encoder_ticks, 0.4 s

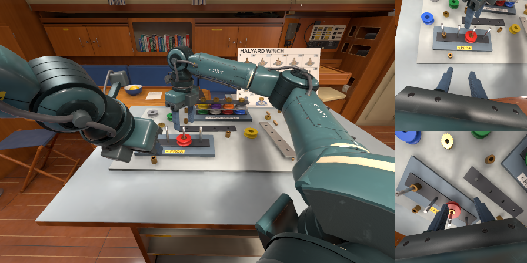R joints 101 55 -90 84 -85 100 19, 507 -339 79, 0 0 -100, 19 -98 0, 59. L joints 150 -5 -123 105 -52 24 36, 384 -155 137, 35 -47 -81, -81 -59 0, 38. Torso joints 251. Base. Head -40 33. Camera 97 -57 369, 64 -54 -55, -64 -77 0
3196,2670,1028,3008,1086,3185,2269,59,3749,1991,652,3245,1452,2320,2463,38,251,0,0,2048,1593,2428

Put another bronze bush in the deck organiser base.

3173,2532,1021,2626,1041,3171,1915,38,3748,1991,652,3244,1452,2320,2463,38,251,0,0,2048,1593,2428
